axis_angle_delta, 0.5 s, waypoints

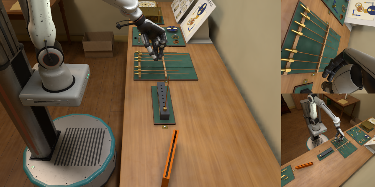R 575 106 131, 30 -63 -72, 63 70 -35, 9, tips 21 51 176, 34 82 179, 9 81 178, -14 57 94, -30 56 85. Base. Camera 497 -870 743, 0 74 -67, 100 1 1

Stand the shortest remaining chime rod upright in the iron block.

position: -2.3 12.7 -3.6; rotation: 0.64 0.49 0.60 34.5; gripper: 0.8; thumb: 0.0 0.0 0.0; ring: 0.0 0.0 0.0; little: 0.0 0.0 0.0
base: 0.0 0.0 0.0
